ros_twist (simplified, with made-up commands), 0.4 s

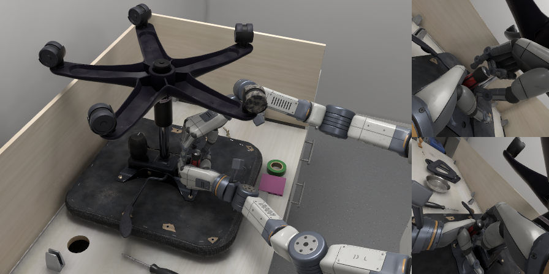R 648 -94 212, 21 23 -95, 63 70 32, 21, tips 14 22 124, 16 72 125, 6 44 75, -10 40 66, -21 40 60. L 684 -142 178, 57 -82 1, -82 -57 -1, 33, tips 6 12 121, 20 -36 70, 6 -36 70, -9 -32 71, -19 -33 66. Camera 344 779 1033, 23 -74 -63, -95 -32 3

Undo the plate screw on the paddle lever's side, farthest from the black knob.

right_twist: {linear: {x: -0.008, y: 0.000, z: 0.015}, angular: {x: 0.01, y: -0.02, z: -0.20}}
right_gripper: {position: 0.021}
right_thumb: {thumb_x: 0.000, thumb_y: 0.000, thumb_z: 0.000}
right_index: {index_x: 0.000, index_y: 0.000, index_z: 0.000}
right_middle: {middle_x: 0.000, middle_y: 0.000, middle_z: 0.000}
right_ring: {ring_x: 0.000, ring_y: 0.000, ring_z: 0.000}
right_little: {little_x: 0.000, little_y: 0.000, little_z: 0.000}
left_twist: {linear: {x: 0.000, y: 0.000, z: 0.000}, angular: {x: 0.00, y: 0.00, z: 0.00}}
left_gripper: {position: 0.034}
left_thumb: {thumb_x: 0.000, thumb_y: 0.000, thumb_z: 0.000}
left_index: {index_x: 0.000, index_y: 0.000, index_z: 0.000}
left_middle: {middle_x: 0.000, middle_y: 0.000, middle_z: 0.000}
left_ring: {ring_x: 0.000, ring_y: 0.000, ring_z: 0.000}
left_little: {little_x: 0.000, little_y: 0.000, little_z: 0.000}
